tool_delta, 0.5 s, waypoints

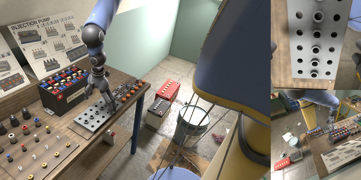R -128 661 730, 0 100 0, 85 0 -53, 152, tips 0 -88 177, 15 87 178, -15 86 178. Base. Camera 1565, 5 61 79, 100 -9 0

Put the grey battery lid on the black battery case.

R499502510500499500497t500503501i500498501m500498501 B500500500
